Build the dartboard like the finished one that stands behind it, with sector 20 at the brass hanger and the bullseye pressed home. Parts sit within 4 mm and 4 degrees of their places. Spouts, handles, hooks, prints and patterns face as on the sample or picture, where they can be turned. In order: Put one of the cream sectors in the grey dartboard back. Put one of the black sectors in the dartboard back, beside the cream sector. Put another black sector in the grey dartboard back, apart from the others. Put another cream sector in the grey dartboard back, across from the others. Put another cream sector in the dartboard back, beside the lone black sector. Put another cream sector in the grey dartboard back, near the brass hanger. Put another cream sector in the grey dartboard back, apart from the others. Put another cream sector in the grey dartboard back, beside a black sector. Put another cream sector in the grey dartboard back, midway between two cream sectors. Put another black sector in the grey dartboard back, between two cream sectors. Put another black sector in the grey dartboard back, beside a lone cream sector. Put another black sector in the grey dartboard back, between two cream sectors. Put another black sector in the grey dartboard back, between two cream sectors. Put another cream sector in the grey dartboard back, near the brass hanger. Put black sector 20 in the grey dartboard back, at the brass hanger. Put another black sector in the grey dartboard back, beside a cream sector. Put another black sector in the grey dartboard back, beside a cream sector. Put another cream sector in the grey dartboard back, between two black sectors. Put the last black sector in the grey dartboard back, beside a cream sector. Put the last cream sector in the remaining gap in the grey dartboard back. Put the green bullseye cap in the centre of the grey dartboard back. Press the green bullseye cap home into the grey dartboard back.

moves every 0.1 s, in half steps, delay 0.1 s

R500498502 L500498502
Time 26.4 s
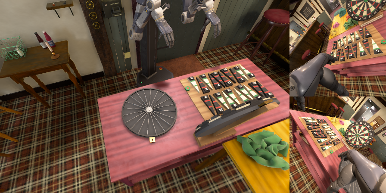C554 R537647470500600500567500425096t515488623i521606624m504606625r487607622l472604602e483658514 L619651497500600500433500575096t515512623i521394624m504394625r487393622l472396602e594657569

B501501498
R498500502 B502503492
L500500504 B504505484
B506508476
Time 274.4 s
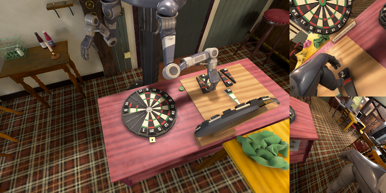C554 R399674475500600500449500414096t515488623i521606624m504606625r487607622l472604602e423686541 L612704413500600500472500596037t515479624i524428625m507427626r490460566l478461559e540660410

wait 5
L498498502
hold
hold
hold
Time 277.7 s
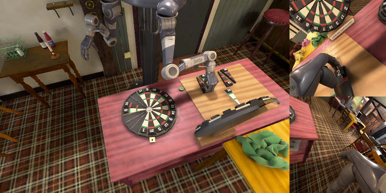C554 R399674475500600500449500414096t515488623i521606624m504606625r487607622l472604602e423686541 L611710413500600500472500596021t515470624i524435625m506434624r490460563l479461557e538662411

L500474502t503479493r500500497l500500498
L498464500500502500500r500500497l500499498
L494458497500506500500e503484490
L483458492500510500500r500499497l500499498
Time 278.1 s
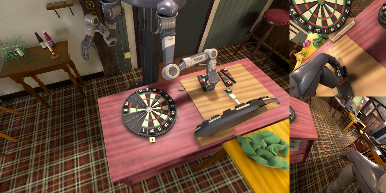C554 R399674475500600500449500414096t515488623i521606624m504606625r487607622l472604602e423686541 L611705413500600500472500596021t514471624i524436625m506434624r490460560l479460555e539661410

L472462485500518500500
L461472476500528500500
L448478468500536502500t504479493r499499499l500499498
L435486463500544502500e468504502
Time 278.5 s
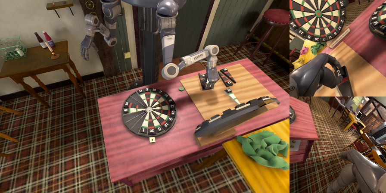C554 R399674475500600500449500414096t515488623i521606624m504606625r487607622l472604602e424686541 L603696408500600500490500599021t514471624i524436625m506434624r490459557l479459552e535660409

L425494458500550500500e458506505
L419498457500554500500r500499499e453510510
L417498459498556502500e453486493
L415498464498556502500e448446470
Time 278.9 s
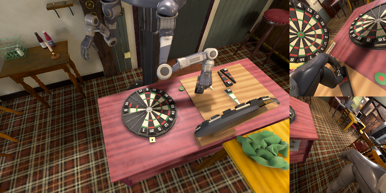C554 R399674475500600500449500414096t515488623i521606624m504606625r487607622l472604602e423686541 L586695399501600501529499596021t515471624i524436625m506435624r490458556l478458551e525659409

L414498468500554500500e442428465
L412498474500554500500e441434477
L409498478500556502500e440444489
L408498485500556502500e437452499
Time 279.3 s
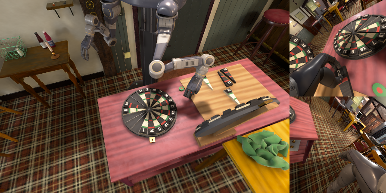C554 R399674475500600500449500414096t515488623i521606624m504606625r487607622l472604602e423686541 L566695392500600500566500575021t515471624i524436625m506435624r490458556l478458551e511645404

L406498491500556500500e435460510
L405498497500556500500e432466518
L402498503500554500500e431470526
L401498512500554502500e428474535
